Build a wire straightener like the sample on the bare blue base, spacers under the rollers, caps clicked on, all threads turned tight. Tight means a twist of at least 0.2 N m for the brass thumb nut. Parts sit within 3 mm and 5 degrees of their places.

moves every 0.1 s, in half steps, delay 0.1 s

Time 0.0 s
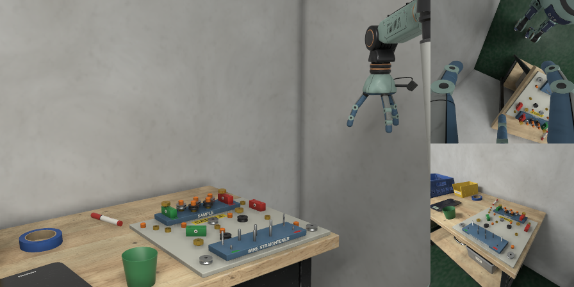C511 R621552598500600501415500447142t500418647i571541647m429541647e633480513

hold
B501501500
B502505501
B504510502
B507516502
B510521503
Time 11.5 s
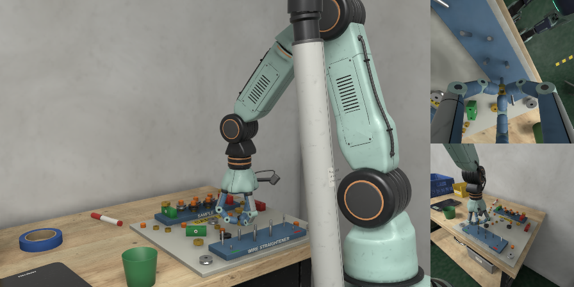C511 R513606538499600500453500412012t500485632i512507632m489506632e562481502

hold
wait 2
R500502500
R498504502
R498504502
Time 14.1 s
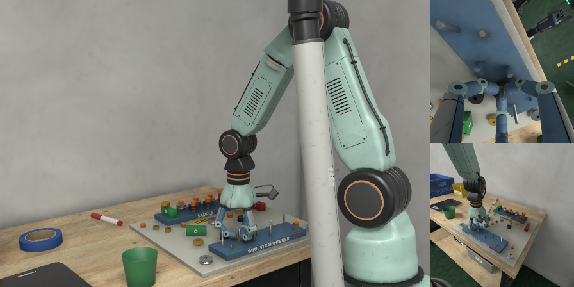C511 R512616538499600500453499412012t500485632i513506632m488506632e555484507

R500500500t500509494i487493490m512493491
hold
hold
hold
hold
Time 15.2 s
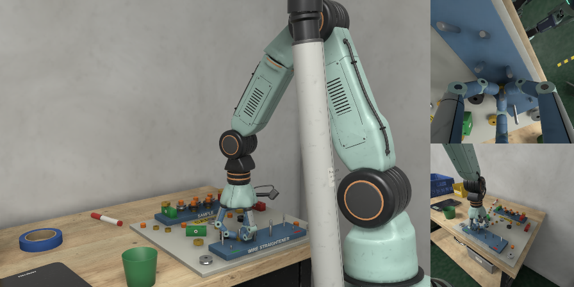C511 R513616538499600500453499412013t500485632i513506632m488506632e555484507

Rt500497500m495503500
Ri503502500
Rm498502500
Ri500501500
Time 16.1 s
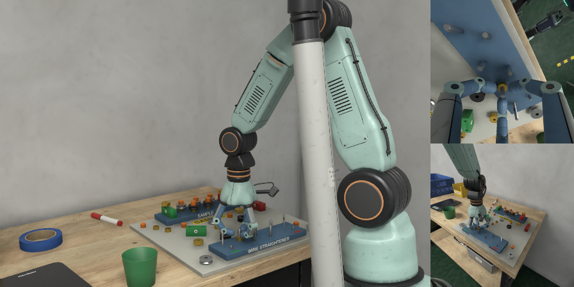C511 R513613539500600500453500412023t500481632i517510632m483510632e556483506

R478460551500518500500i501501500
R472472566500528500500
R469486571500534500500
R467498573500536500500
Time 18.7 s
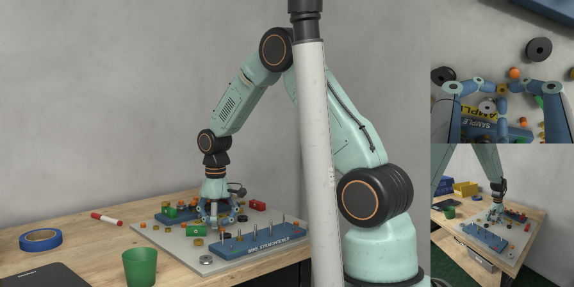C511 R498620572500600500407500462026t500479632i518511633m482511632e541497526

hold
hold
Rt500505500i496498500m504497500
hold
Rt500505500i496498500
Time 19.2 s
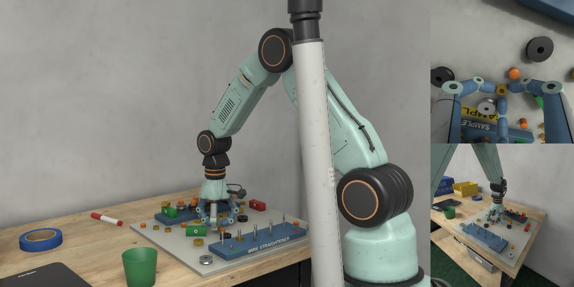C511 R498621572500600500407500462025t500479632i518510633m482510632e541498526

Rt500504500i496497500m504498500
Rt500503500i496497500m504498500
Rt500499500i500499500m504498500
Rt500499500i499499500m501500500
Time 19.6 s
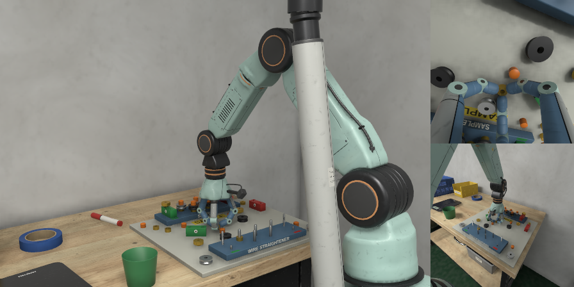C511 R498621572500600500407500462015t500485633i513508633m487507633e541498526

Rt500504497i493496495m506497495
Rt500510494i487493490m511494491
Rt500512492i484491487m514492488
Rt500510494i488493491m512493491
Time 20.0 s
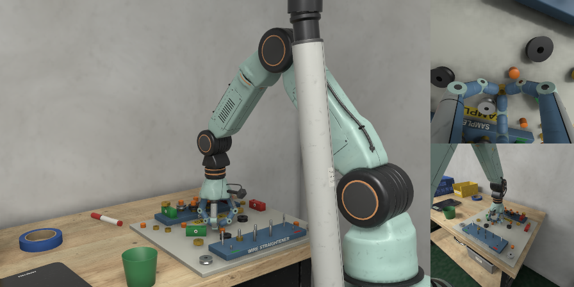C511 R498621572500600500407500462012t500485632i512507632m488506632e541498526

Rt500507496i490494493m510494493
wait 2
R500488500
R502472498
R511446486500506500500t500508495
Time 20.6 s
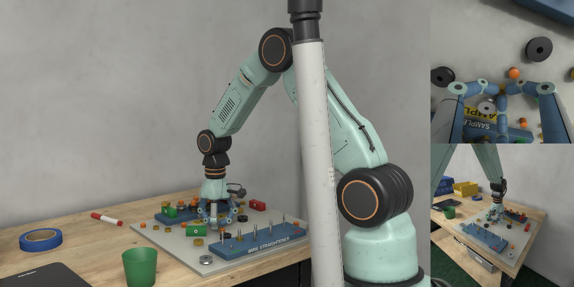C511 R498620572500600500407500462012t500485632i512507632m488506632e541497526

R523426468500512500500
R538434444500516500500i490493492m510494492
R552456425500520500500t500508494
R558478416498522500500t500510494i488492491m512493491
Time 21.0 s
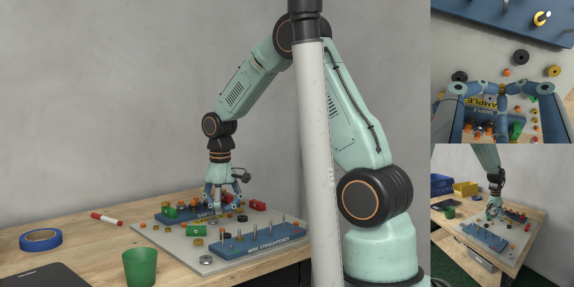C511 R503607565500600500405500469012t500485632i512507632m488506632e550489517

R558492414498522500500t500511493i487491490m513492490
R555500417498522498500t500511492i486491489m514492489
R555504421498522498500t500510493i488492491m512493491
R543508439498518500500t500511492i487491489m513492489
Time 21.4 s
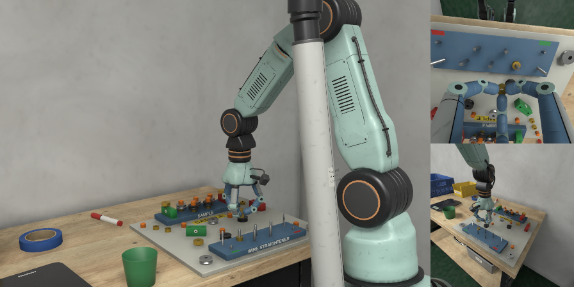C511 R516604547500600500401500486012t500485632i512507632m489506632e561481503

R529508459498514500500t500510493i488492491m512493491
R515508478t500509494i490492492m510494492
R506508491t500508494i491493493m509494493
hold
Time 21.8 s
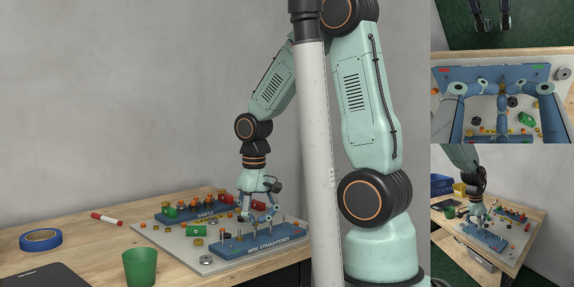C511 R523606537500600500400500496012t500485632i512507632m489506632e567479498

R500502498
hold
R500500500
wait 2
R498502500
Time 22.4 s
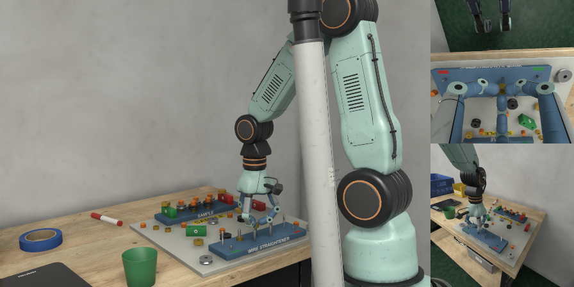C511 R523606536500600500400500496012t500485632i512507632m489506632e567479498

R496506499
R496508501
R498510500
R500510500
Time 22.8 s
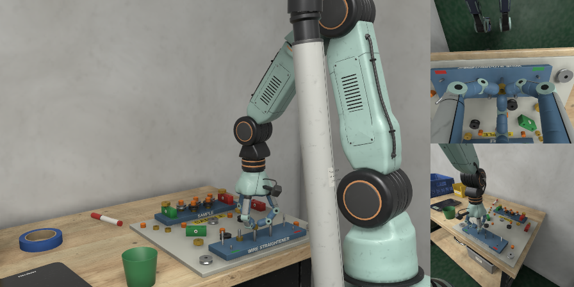C511 R522608536500600500400500496012t500485632i512507632m489506632e566480499

R500510500
R500510500
R500510500
R500510500
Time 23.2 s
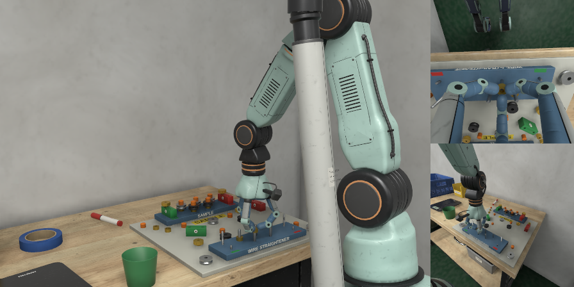C511 R522610536500600500400500496012t500485632i512507632m489506632e564480500

R500510500
R500510500
R500510500
R500510500i492492493
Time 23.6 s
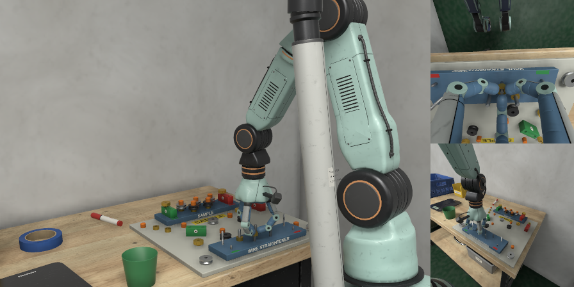C511 R522612536500600500400500496012t500485632i512507632m489506632e563481502

R500510500
R500510500
R500510500
R500510500
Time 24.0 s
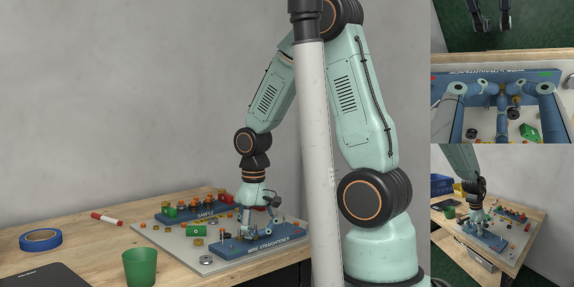C511 R522614536500600500400500496012t500485632i512507632m489506632e561481503

R500510500
R500506500
hold
hold
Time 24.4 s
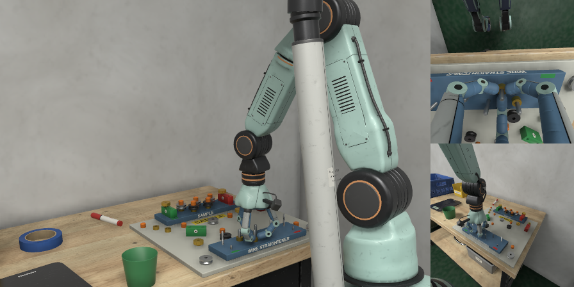C511 R522616536500600500400500496012t500485632i512507632m489506632e560482504

R500502500t500505497i496496497m504497497
Rt500500499i499500500m501500500
Rt500498500i502501500m498501500
Rt500495500i504502500m496502500
Ri504503500
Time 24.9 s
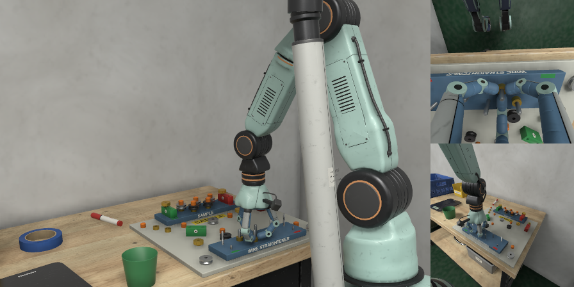C511 R522616536500600500400500496012t500485632i512507632m488506632e560482505

Ri504502500m496503500
hold
Ri501501500
R500494500t500498500i502502500m497502500
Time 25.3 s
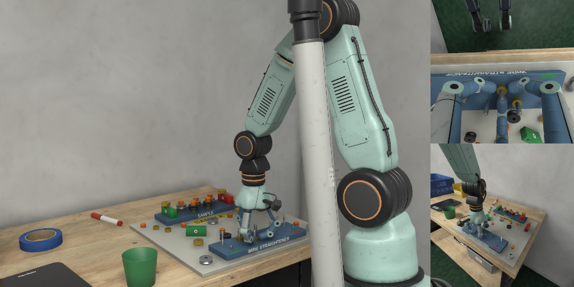C511 R522616536500600500400500496022t500480632i517509632m484509632e559482505

R500482500
R498464502502500500500
R491446506
R468448518
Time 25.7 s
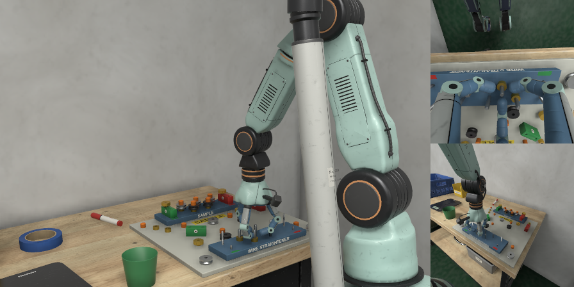C511 R522612537500600500400500496027t500479632i518511632m482511632e562481502

R438468532
R418488545
R410496549
R411500547
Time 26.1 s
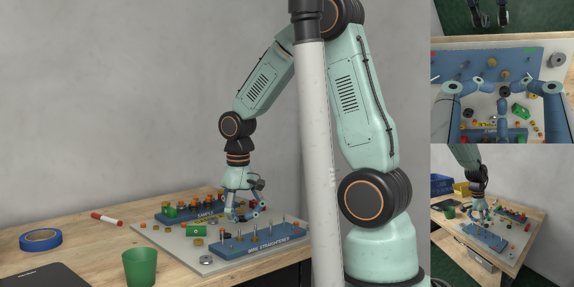C511 R510604543500600500400500496027t500478632i519511632m481511632e559482504

R411502547
R413502548
R413504548
R411506547
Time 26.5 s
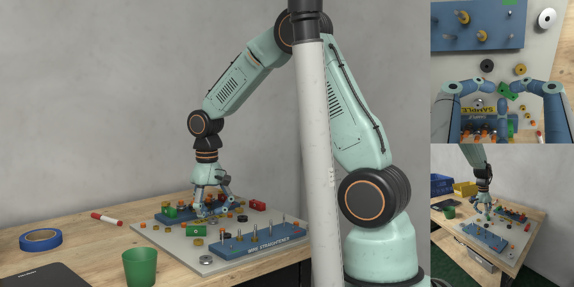C511 R491604553501600500400501496027t500478632i519511632m481511632e546489513

R411512547
R418522545502502502500
R427532540
R445536530
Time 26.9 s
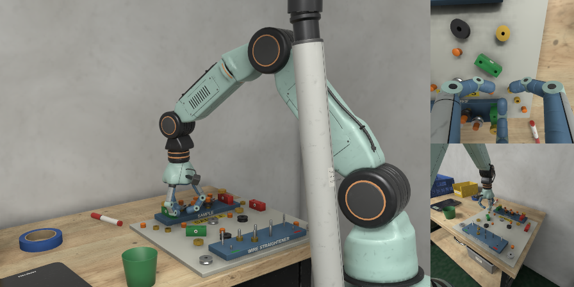C511 R472607563500600500400500496027t500478632i519511632m481511632e532499521

R468536518
R484528509
R495516503
R500508500500500500500
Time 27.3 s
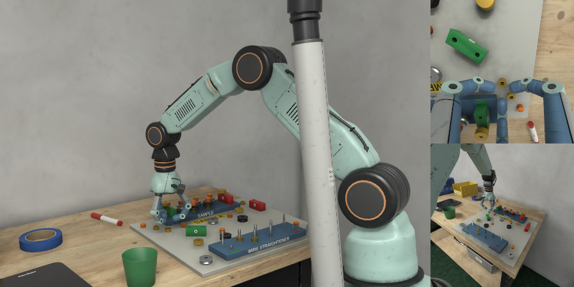C511 R463614568500600500400500497027t500478632i519511632m481511632e525508525

R500504500
hold
hold
hold
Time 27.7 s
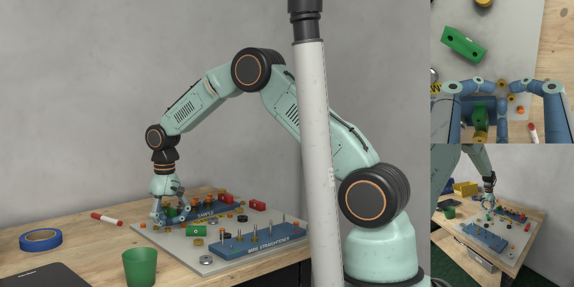C511 R463615568500600500400500497027t500478632i519511632m481511632e524508525

hold
R500508500
R500516502
R499518504
R500516502
R502512500
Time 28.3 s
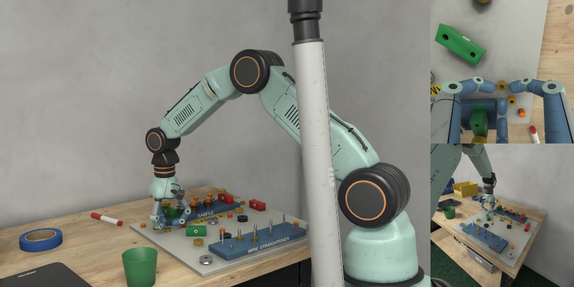C511 R463618568500600500400500497027t500478632i519511632m481511632e524510526

R502510500
R500508500
R500506500
hold
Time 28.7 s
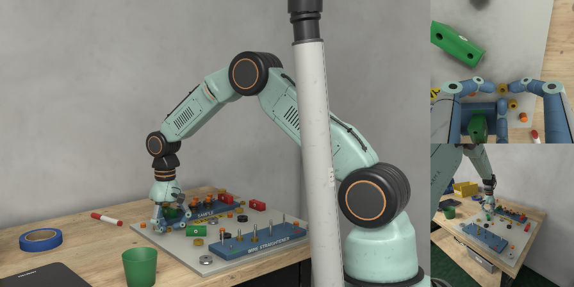C511 R463620568500600500400500497027t500478632i519511632m481511632e523511527

hold
Rt500506500i496498500m504498500
hold
Ri496498500
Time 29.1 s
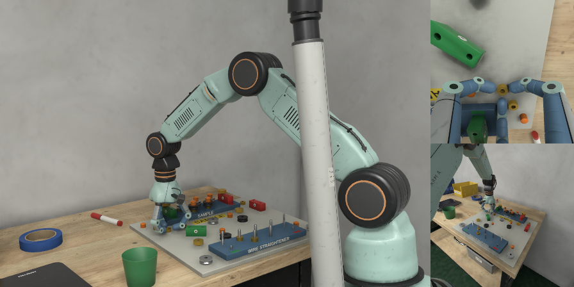C511 R463621568500600500400500497024t500481632i517510632m483510632e523511527

Rt500504500i496497500m504498500
Ri496497500m504498500
Rt500503500i496497500
Rt500498500i501500500m504498500
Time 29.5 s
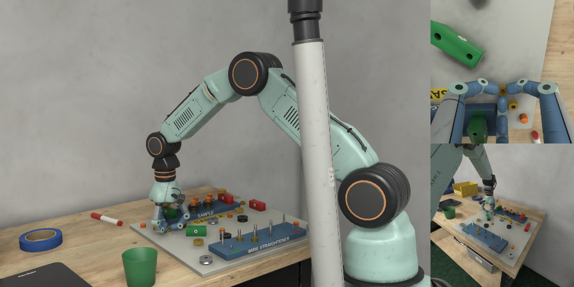C511 R463621568500600500400500497014t500486632i513508633m487508632e523511527

Rt500500499i499499499m500499500
Rt500503498i495497496m504497497
Rm503498497
hold
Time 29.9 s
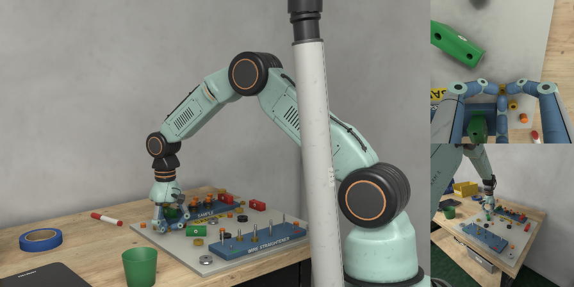C511 R463621568500600500400500497013t500485632i513507632m488507632e523511527

Ri496498498
hold
Ri496497498
hold
hold
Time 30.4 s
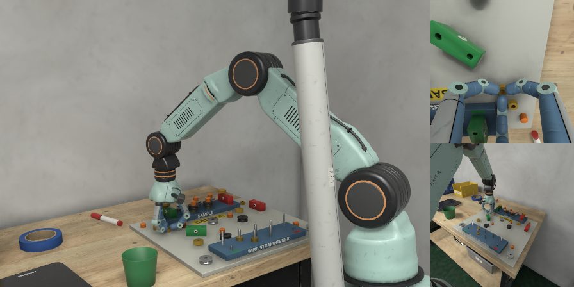C511 R463620568500600500400500497012t500486632i512507632m488507632e523511527

R498498500
R500492500
R500478500m504498498
R504464499t500503498i495497497m504498497
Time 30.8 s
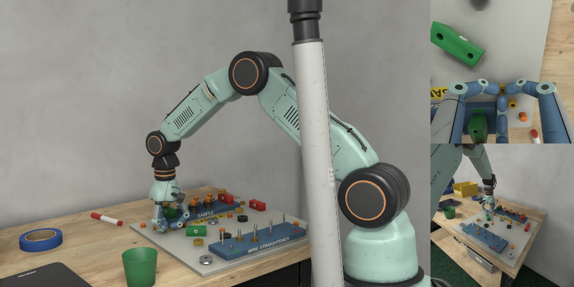C511 R463619568500600500400500497012t500486632i512507632m488507632e523510526

R522450490500508500500t500504498m505497497
R544442482500518500500t500505497i494497496m506497496
R564448476500526500500i493496495
R575464472498532500500t500506496i492496495m507496495
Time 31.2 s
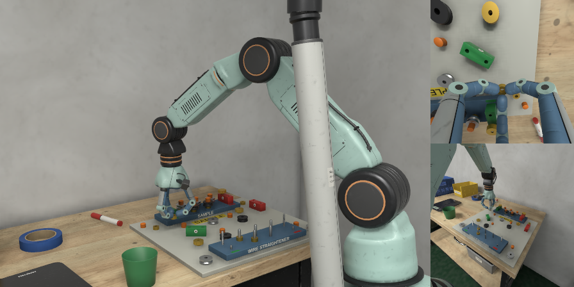C511 R470608566500600501400499506012t500486632i512507632m488507632e529503523

R582478470498536500500i492495494m508495494
R582486470500536498500t500507496i491495494m509495494
R584492470500534498500t500507495i490494493m509495493
R584498470498534498500t500508495m510494493
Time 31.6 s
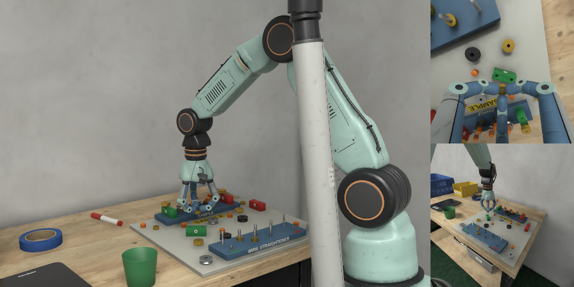C511 R487604559499600501405499531012t500486632i512507632m488507632e542492516

R584500468498536500500i489493491m511494492
R584500468498536500500t500509494i488493491
R584502468500536498500m511493491
R582504470500536498500t500508494i489494492m510494492
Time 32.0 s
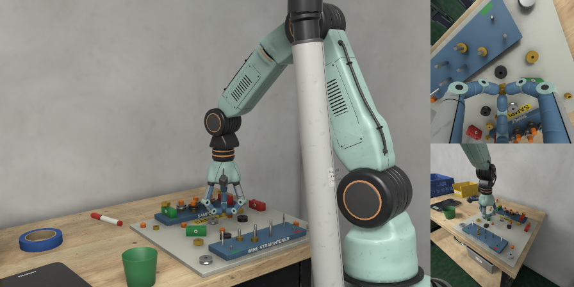C511 R506604553499600500417499555012t500486632i512507632m488507632e554485510

R573504474498536498500t500509494i488493491m511493491
R560504477498534500500t500510493i487492490m513492490
R542506484500528500500t500509494i488493491m512493491
R529506489500522498500t500508495i490494493m510494493
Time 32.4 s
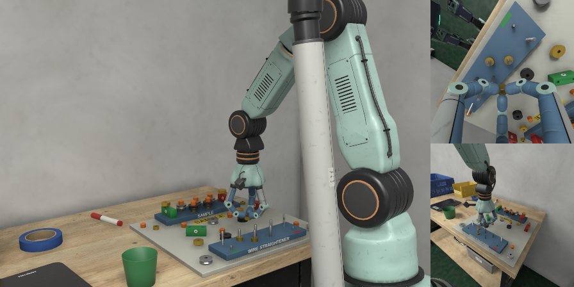C511 R520605547499600500434499575012t500486632i512507632m488507632e562481503

R515506495
R507506497
Ri489494492
hold
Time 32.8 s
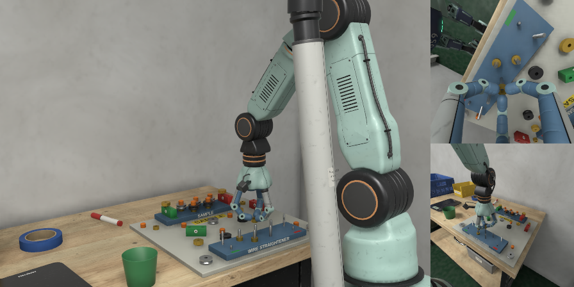C511 R523606546500600500439500580012t500486632i512507633m488507632e564481502

hold
R500500500
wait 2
R502502500
R504506501
R502508500
R500510500
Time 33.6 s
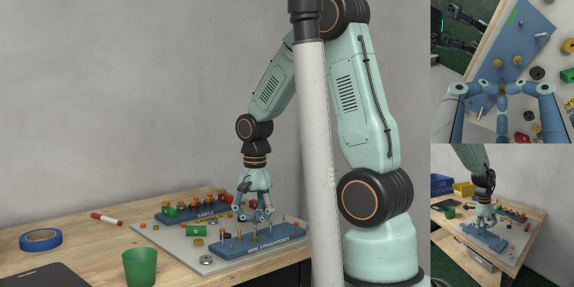C511 R524607546500600500439500579012t500486632i512507633m488507632e564481503

R500510500
R502510500
R502510500
R500508500
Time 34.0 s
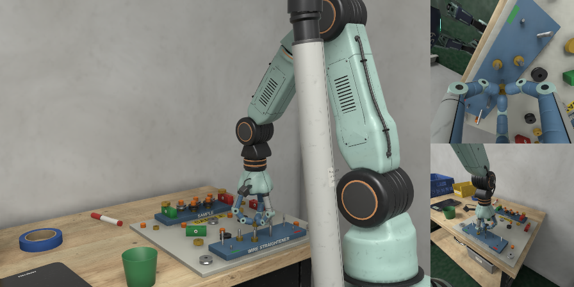C511 R524609546500600500439500579012t500486632i512507633m488507632e563481504

R500508500i490494492
R500510500
R500510500t500508494
R500510500
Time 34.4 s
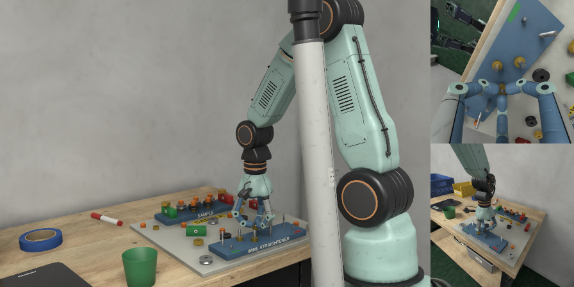C511 R524611546500600500439500579012t500486632i512507633m488507632e561482505

R500510500
R500510500
R500508500
R500508500
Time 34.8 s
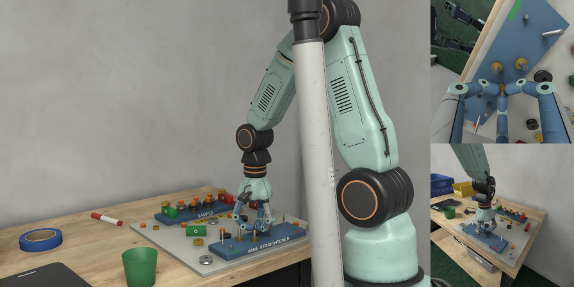C511 R524614546500600500439500579012t500486632i512507633m488507632e560482507

R500510500
R500510500
R500508498
hold
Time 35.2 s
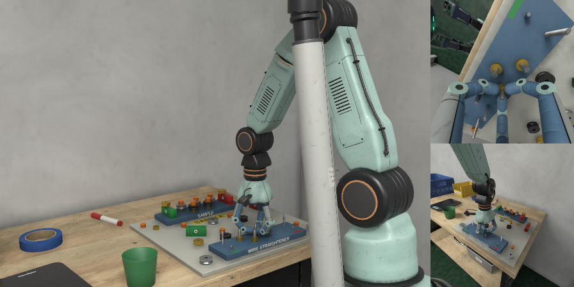C511 R524616546500600500439500579012t500486632i512507633m488507632e559483508

hold
Rt500506496i492495494m508495494
Rt500502498i497498498m503498498
Rt500499500i501500500m499500500
Rt500496500i503502500m497502500
Rt500494500i505503500m495503500
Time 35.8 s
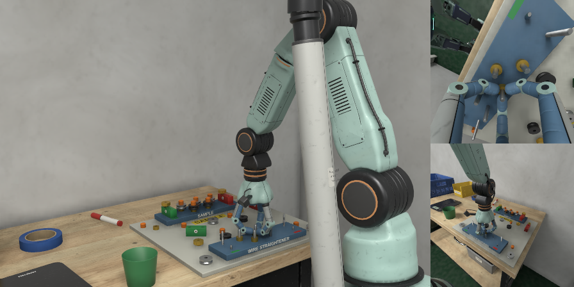C511 R524616546500600500439500579012t500486632i512507632m488507632e559483508

hold
hold
hold
R500498502
